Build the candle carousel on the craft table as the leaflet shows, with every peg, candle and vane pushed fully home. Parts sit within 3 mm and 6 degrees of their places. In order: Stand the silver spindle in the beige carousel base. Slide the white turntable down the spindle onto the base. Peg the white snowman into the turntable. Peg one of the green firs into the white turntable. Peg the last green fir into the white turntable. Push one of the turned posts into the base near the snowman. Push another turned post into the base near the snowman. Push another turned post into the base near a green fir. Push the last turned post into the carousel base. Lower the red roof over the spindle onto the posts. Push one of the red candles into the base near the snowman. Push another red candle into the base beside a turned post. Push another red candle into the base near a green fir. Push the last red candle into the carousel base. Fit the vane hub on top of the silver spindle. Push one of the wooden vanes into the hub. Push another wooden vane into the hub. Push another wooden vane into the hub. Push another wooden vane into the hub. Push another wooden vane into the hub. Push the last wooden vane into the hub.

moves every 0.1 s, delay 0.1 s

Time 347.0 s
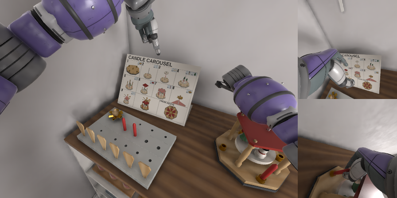C536 R606598349510594467596499527002t515534624i516558625m507544563r490542556e581555282 L508531374532595504510501400032t515485624i515420626m506456574r490460566e438518309 E509536

R500500500
hold
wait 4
R500500500499499500500t501507498i501493498m500501500r500501500
Rt500502499i500498499m500501500r500501500
R500500500500499500500t500499500i500501500m500499500r500499500
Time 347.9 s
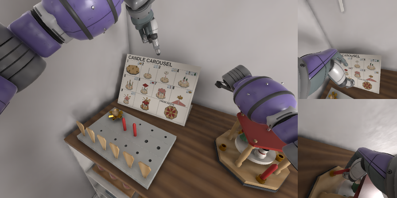C536 R606598349510594467596500528002t515534624i516558625m507545563r490543556e581555282 L508531374532595504510501400032t515485624i515420626m506456574r490460566e438518309 E509536

Rt500499500i500501500m500499500r500499500
Rt500498500i500502500
Rt500498500i500502500
Rt500494500i499507500m500500502r500500502
Rm500499505r500499505
Ri499505500m500500504r500499505
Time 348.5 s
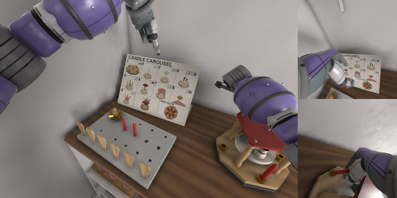C536 R606598349510594467596500529008t515530624i516562625m507544563r490542556e581555282 L508531374532595504510501400032t515485624i515420626m506456574r490460566e438518309 E509536

Rm499500507r500499506
Ri500501500r500499505
R499497501m500500505r500499504
R499490503
R497486507502500499500m500500502r500500501
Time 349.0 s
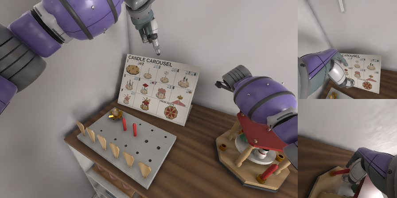C536 R606598349510594467596500529014t515526624i515568626m506543572r490540565e581555282 L508531374532595504510501400032t515485624i515420626m506456574r490460566e438518309 E509536

R495488513505498497500
R489490520511496495500
R480490529522493494500
R470487532529490495500
R461480531531488498500
